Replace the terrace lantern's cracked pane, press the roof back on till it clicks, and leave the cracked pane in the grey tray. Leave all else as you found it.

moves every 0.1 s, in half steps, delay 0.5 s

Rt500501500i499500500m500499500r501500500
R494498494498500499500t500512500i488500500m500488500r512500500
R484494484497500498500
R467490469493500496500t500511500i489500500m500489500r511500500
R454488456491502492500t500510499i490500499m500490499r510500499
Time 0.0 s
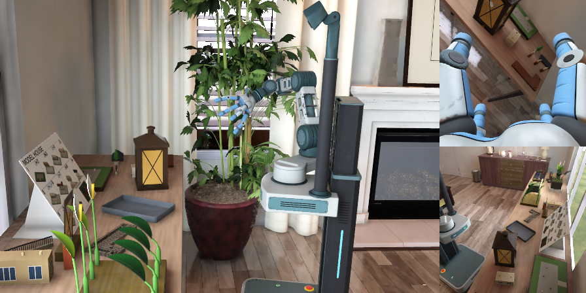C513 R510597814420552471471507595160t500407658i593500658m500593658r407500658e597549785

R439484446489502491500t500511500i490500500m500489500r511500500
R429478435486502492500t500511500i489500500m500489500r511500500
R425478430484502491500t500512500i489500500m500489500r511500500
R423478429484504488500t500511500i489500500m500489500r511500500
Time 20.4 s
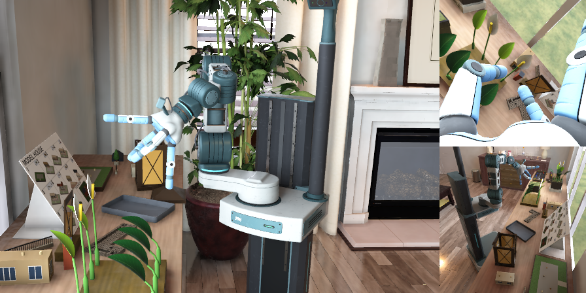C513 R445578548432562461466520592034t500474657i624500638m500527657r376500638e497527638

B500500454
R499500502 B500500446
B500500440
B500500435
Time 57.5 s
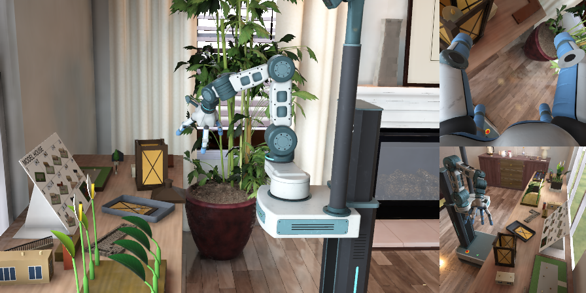C513 R481601732479575563596503528160t500407658i594500657m500592658r406500657e556527680

R486534464486472520500t500512500i488500500m500488500r511500500
R486534464486470520500t500512500i488500500m500488500r511500500
R486534464486470520500t500512500i488500500m500488500r511500500
R487534462486470520500t500512500i488500500m500488500r511500500
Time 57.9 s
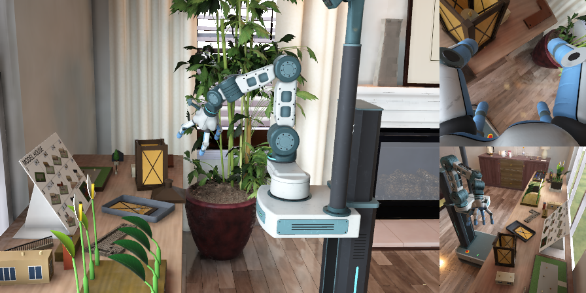C513 R479605728466576556591512539145t500418658i582500658m500583657r417500658e561527680

R486536464486470520500t500512500i488500500m500488500r511500500
R486536464486470520500t500512500i488500500m500488500r511500500
R487534467486470520500t500512500i488500500m500488500r512500500e484512523
R487534467486470520500t500512500i488500500m500488500r512500500
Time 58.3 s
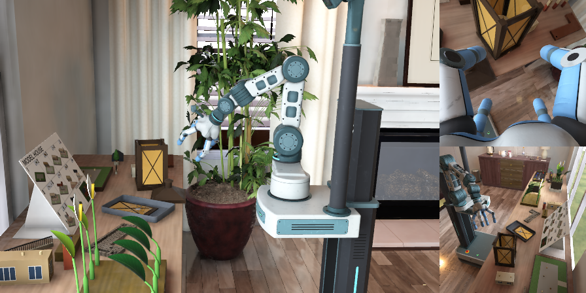C513 R475613719443573537577531557114t500435658i567500658m500568658r431500658e570527680

R490534466488472521500t500512500i488500500m500488500r512500500
R485528475490476517500t500505500i488500500m500488500r512500500
R490520482493482512500t500505500i494500500m500495500r511500500
R498508492496490507500t500502500i495500500m500494500r506500500
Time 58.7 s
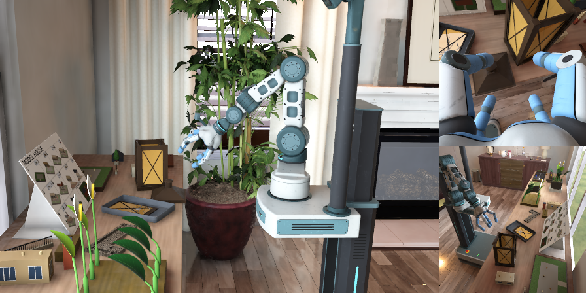C513 R472620711429568519560544567089t500448658i555500658m500556658r442500658e569527680

Rt500503499i496500499m500496499r503500499
R498502499t500508498i488500497m500487497r510500497
Rt500501500i499500500m500499500r501500500
R498502499t500498501
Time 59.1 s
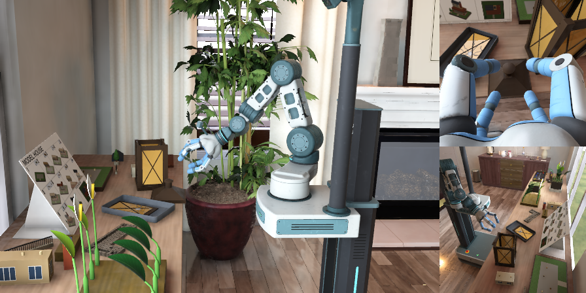C513 R469626704419559500541556572064t500459658i542500658m500543658r456500658e563531688

R491510499t500496501
R479522499
R464538498
R454546496i501500500
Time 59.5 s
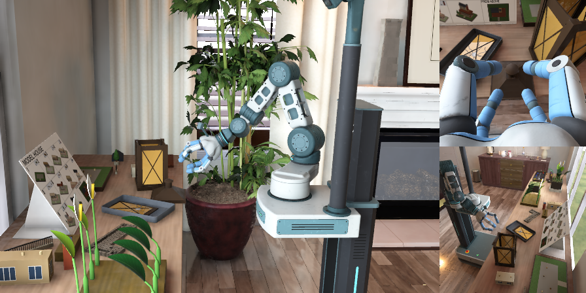C513 R468626703418557497538558572049t500466656i533500656m500534656r465500656e561533691

R454546496
R457538498
R462532498
R464528498
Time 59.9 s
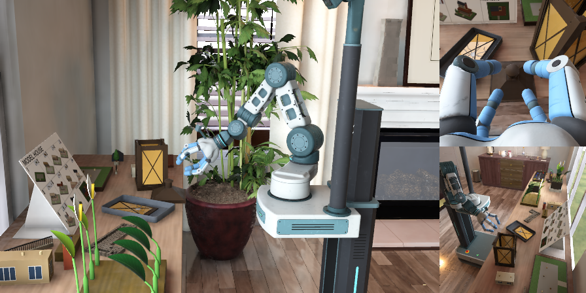C513 R465630703418557497538558572057t500462657i538500657m500538657r462500658e558534692

R470522499
R477516500t500506500i494500500m500494500r506500500
R485510498t500512500i488500500m500488500r512500500
R494506499t500512500i488500500m500488500r513500500
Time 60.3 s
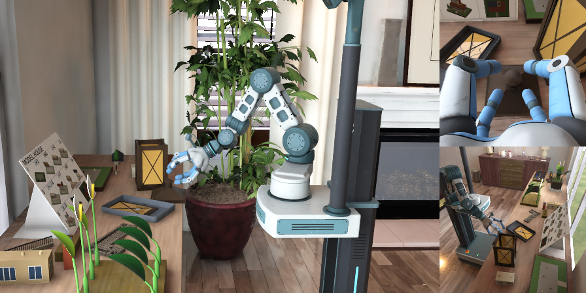C513 R455639703418557497538558572057t500462657i538500658m500538657r462500658e544540696

Rt500512500i488500500m500488500r513500500
Rt500512500i488500500m500501500r503500500
Rt500512500i488500500r500500499
Rt500504500i496500500m500494498r506500498
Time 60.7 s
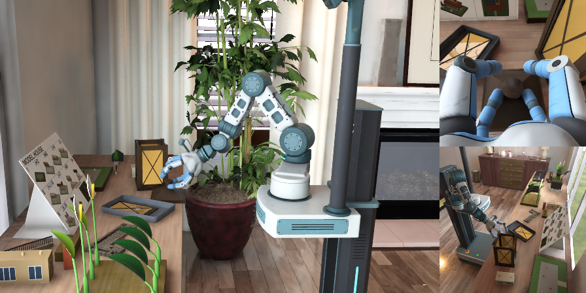C513 R449644702418557497538558572048t500467657i534500658m500534658r466500658e535544698

Rt500504496i491500494m500481493r518500493
Rt500512490i478500484m500466483r534500483
Rt500522483i465500472m500454470r546500469
R500498500t500520485i468500473m500452466r548500465
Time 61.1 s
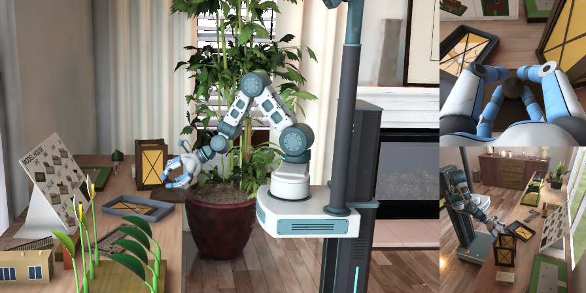C513 R449644702418557497538558572030t500482658i520500658m500531659r471500659e535544698

R500498500t500517488i470500475r548500464
R500496500t500516489i471500476m500452465r547500465
R501486498t500516490i471500477m500453466
R501470498t500511493i477500483m500458473r542500472
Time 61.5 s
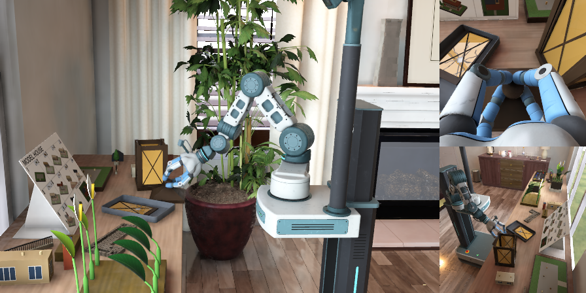C513 R449644702418557497538558572020t500488653i512500653m500527658r474500658e535544698

R501452498t500507497i483501489m500463478r537501478
R504438498i483501489r538501477
R502424497t500510494i479501485m499458473r542501472
R503412495t500513491i475501481m499455469r545501468
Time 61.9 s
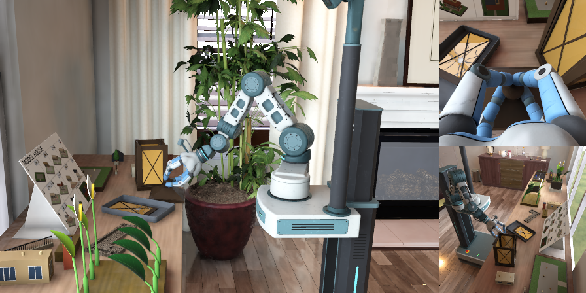C513 R449643702418558497538558572018t500490651i510500652m500527658r474500658e536543697

R506404494t500516489i471501477m499452464r549501463
R506398494t500515490i472501477m499452464r549501463
R506394494i472501478m499452464r548501464
R503394495i472501478m499452465r548501464
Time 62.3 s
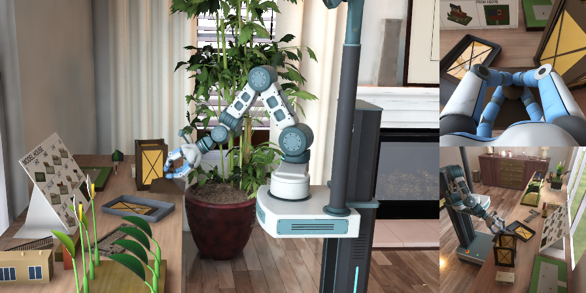C513 R450632702418557497538558572019t500489652i511500652m500527658r474500658e541538694

R502396497t500514491i473501479m499452465r548501464
R497402505i473501479m499452465r548501464
R482420527499496502500i473502479m499452464r548501464
R467442552499492502500i473502479m499452464r548502463e469508528
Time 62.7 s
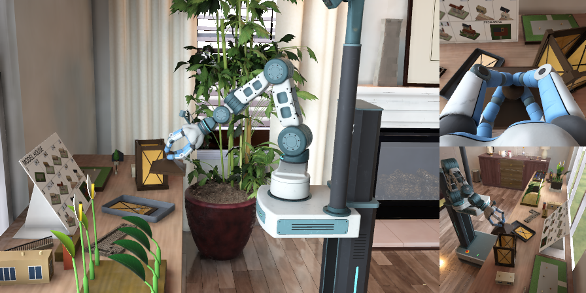C513 R451611701418557497538558572018t500490651i510500652m500527658r474500658e555530687

R452472574500490500500i473502479m498452464r548502463e443518550
R446490584500490500500i473502479m498452464r548502463
R440498586499488502500i473502479m498452464r548502463
R439500587501488503500t499513492i473502479m498452464r548502463
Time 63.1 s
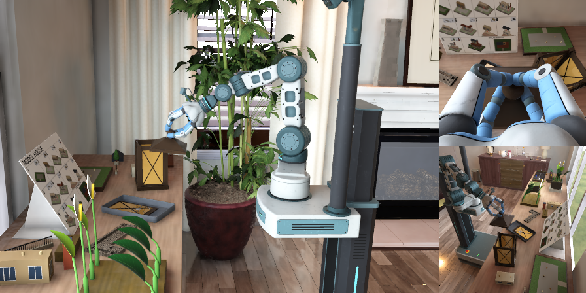C513 R450588702418557496537558572018t500490651i510500652m500527658r474500658e566527682

R443500589501490503500i473502480m498452464r548502463
R444500583501490503500i473502480m498452464r548502463
R458512563500492500500i473502480m498452464r548502463
R474524540500496500500i474502480m498452464r549502463
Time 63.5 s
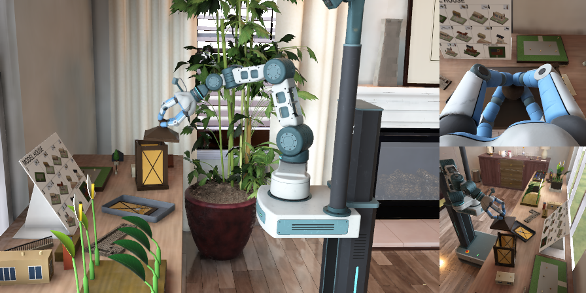C513 R440584717419558490533558575018t500490651i510500652m500527658r474500658e556530691

R487526518501498503500i474503480m498452463r549502462
R496524507i474503480m498452463r549502462
R499514502t499512493i474503480m498452463r549502462
Rt499512493i474503481m498452463r549502462
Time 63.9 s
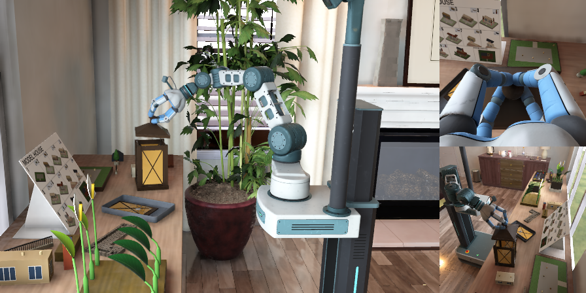C513 R428586736420558483526558577018t500490652i510500652m500527658r474500658e535542710

R501498498t499512493i474503481m498451463r549502462
Rt499512493i474503481m498451463r549502462
R500500500501500498500t499512493i474503481m498451463r549503462
R500508500502498492500t499512493i474503481m498451463r549503461
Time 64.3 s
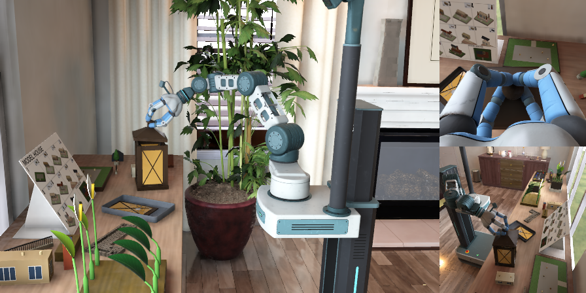C513 R426591739420557482524558578018t500490652i510500652m500527658r474500658e533545713

R500518500504496486500t499512493i475503481m498451462r549503461
R498516499504496489500t499512493i475503481m498451462r549503461
R500512500t499512493i475503481m498451462r549503461
R501508498t499511494i475503482m497451462r549503461
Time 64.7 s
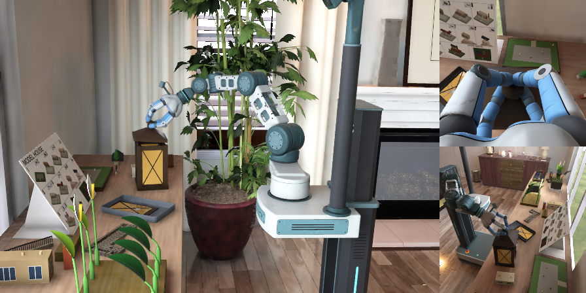C513 R426591738420557482524558578018t500490652i510500652m500527658r474500658e533545713

R501508498t499511494i475503482m497451462r549503461
R498508499t499511494i475503482m497451462r549503461
R500508500t499511494i475503482m497451462r549503461
R502508501t499511494i475503482m497451462r549503461
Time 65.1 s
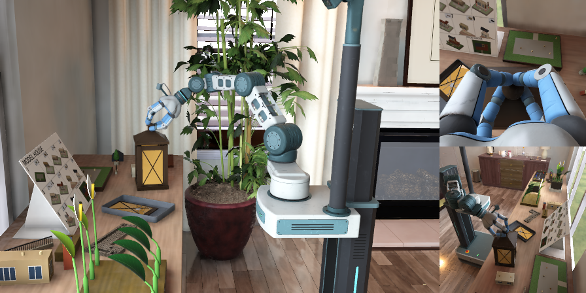C513 R426594739425564482527554580018t500489652i511500652m500527658r474500658e530546713

R502506501t499511494i475503482m497451462r549503460
Rt499511494i476503483m497451462r549503461
R500502500498500499500t499511494i476504482m497451461r549503460
Rt499510494i476504482m497451461r549503460
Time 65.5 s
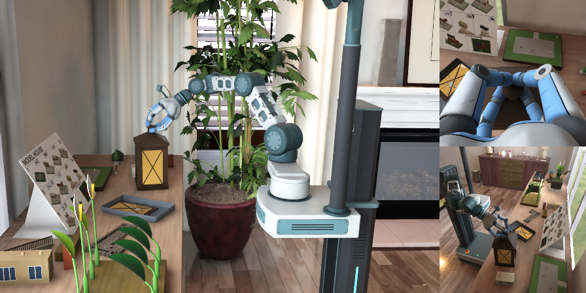C513 R426596738425563482527554580018t500489652i511500652m500527658r474500658e530546713

Rt499510494i476504483m497451461r549503460
R500504500t499510494i476504483m497451461r549503460
R500514500t499510495i476504483m497451461r549503460e502508504
R500526500t499510495i476504483m497451461r549503460
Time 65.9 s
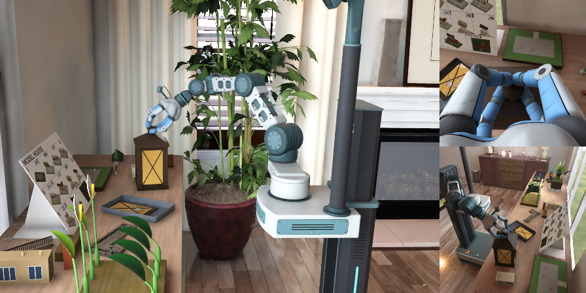C513 R426597738425563482527555579018t500489652i511500652m500527658r474500658e530546714

R500538500t499510495i476504483m497451461r549503460
R498550499t500518487i470500475m500453467r547500466
R498550499499500495500
R498546499
R498534499
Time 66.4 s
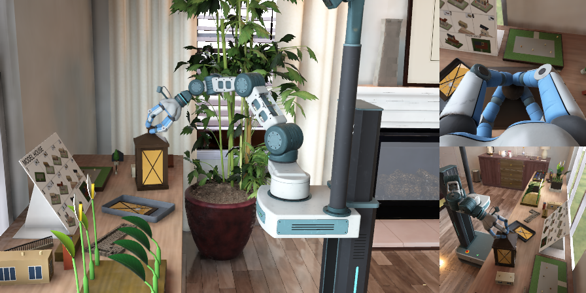C513 R426597738424563482526555580018t500489652i511500652m500527657r474500658e531547714

R498520499
R498510499
R500500500
R500496500
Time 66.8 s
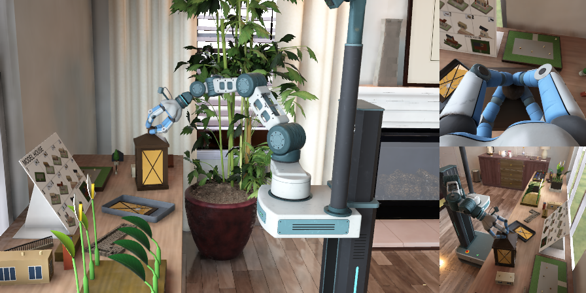C513 R426597738423561483525554580018t500489652i511500652m500527657r475500658e531547714

R500494500
hold
hold
Rt500509495i484500490m500473487r527500487
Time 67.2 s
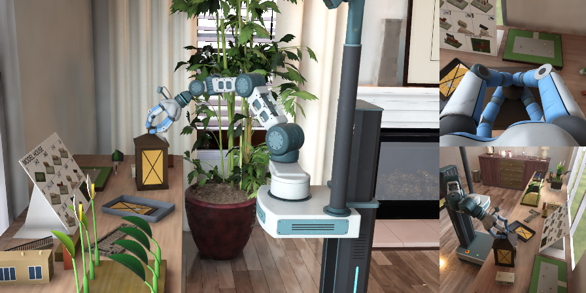C513 R426597738425563482527554580018t500490651i510500652m500527658r474500658e531547714

Rt500499500i501500500m500500499r501500500
Rt500498500i502500500m500502500r498500500
Rt500496500i504500500m500504499r496500499
Rt500488502i512500502m500506499r494500499
Rt500485504i515500504m500507499r494500498
R501502498t500486505i515500504m500504500r496500499
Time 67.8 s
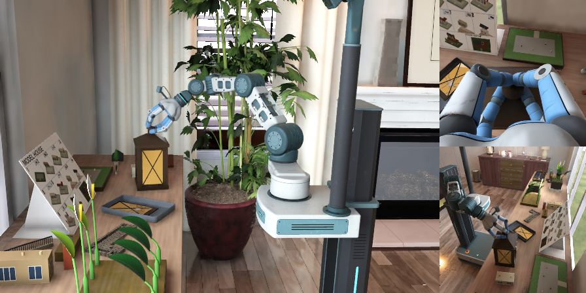C513 R426597738425564482527554579018t500490651i510500652m500527658r474500658e530547714

Rt500491503i510500503m500498500r501500499
R504496500t500487502i514500502m500503500r495500500
R514488504t500489501m500504500
R526478506i509500501
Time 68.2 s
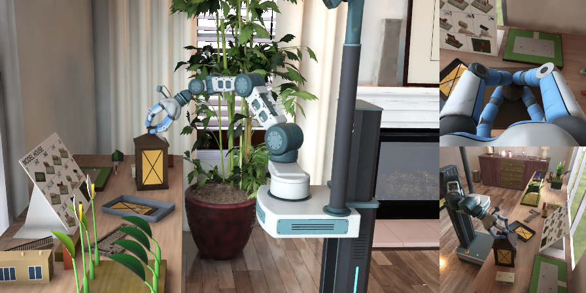C513 R426596739425563482527554580032t500482653i518500653m500533657r468500658e530546714

R534470509
R545464510
R556456515
R561454515
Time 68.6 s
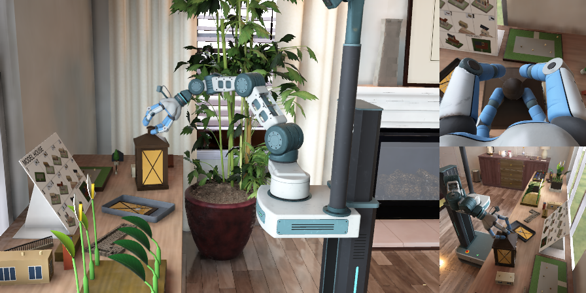C513 R426596738425563482527554580047t500469657i530500657m500535657r466500657e531546714

R556458512e534496506
R545466510e527500509
R533476508
R519486504
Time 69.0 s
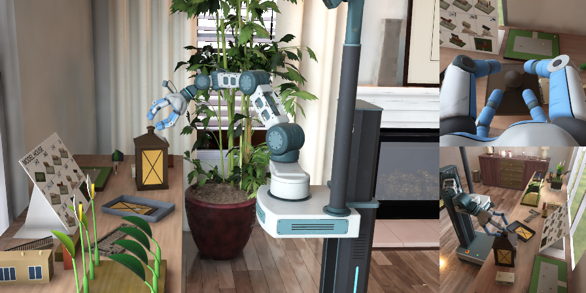C513 R433590740425563482527554580059t500461657i539500657m500539657r461500657e536543713

hold
hold
hold
hold
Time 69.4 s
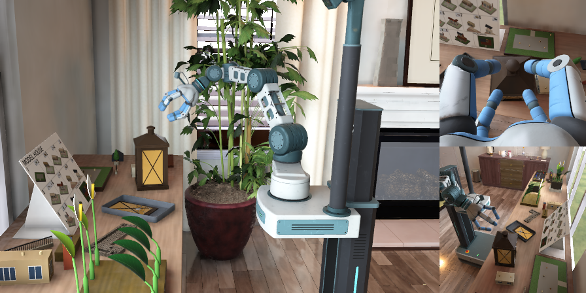C513 R445581743425563482527554580060t500461657i539500657m500540657r460500657e543542714

R500500500
hold
hold
hold
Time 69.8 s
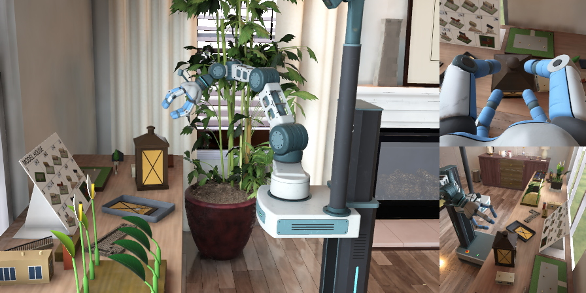C513 R448579744425563482527554580060t500461657i539500657m500540657r460500657e545541714

hold
hold
hold
hold
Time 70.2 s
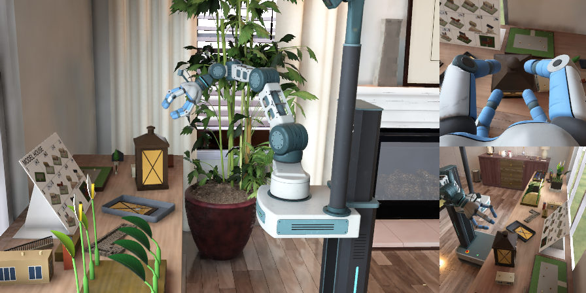C513 R448579744425563482527554579060t500461657i539500657m500540657r460500657e545541714

hold
hold
hold
hold
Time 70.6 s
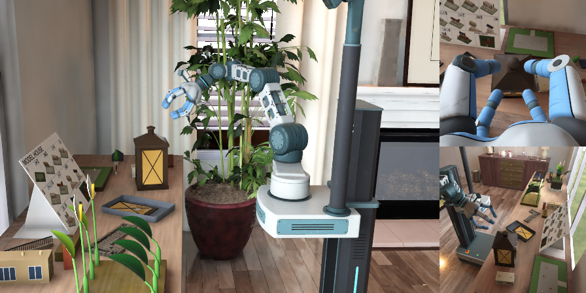C513 R448579744425563482527554579060t500461657i539500657m500540657r460500657e545541714

done
